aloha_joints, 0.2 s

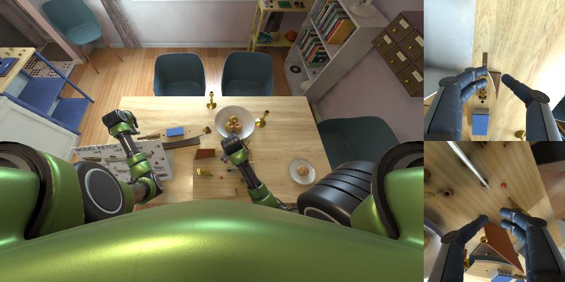R joints -30 -16 123 -22 -93 -119, 336 -83 953, -18 17 -97, -80 54 24, 19, tips 0 -19 146, 12 17 147, -12 18 147. L joints 31 7 99 12 -66 158, 515 467 962, 1 6 -100, 98 19 2, 24, tips 0 21 145, 12 -20 146, -12 -19 146. Torso joints 749. Base. Head 0 66. Camera 92 1 1732, 41 0 -91, 0 -100 0
[0.544, 0.122, 1.735, 0.202, -1.159, 2.760, 0.19, 0.000, 0.021, 0.145, 0.012, -0.020, 0.146, -0.012, -0.019, 0.146, -0.525, -0.272, 2.150, -0.389, -1.629, -2.076, 0.15, 0.000, -0.019, 0.146, 0.012, 0.017, 0.147, -0.012, 0.018, 0.147, 0.749, 0.000, 0.000, 0.000, -0.001, 1.150]

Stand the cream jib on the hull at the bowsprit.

[0.544, 0.122, 1.735, 0.202, -1.159, 2.760, 0.19, 0.000, 0.021, 0.145, 0.012, -0.020, 0.146, -0.012, -0.019, 0.146, -0.618, -0.354, 2.179, -0.494, -1.514, -2.239, 0.15, 0.000, -0.019, 0.146, 0.012, 0.017, 0.146, -0.012, 0.018, 0.147, 0.749, 0.000, 0.000, 0.000, -0.001, 1.150]
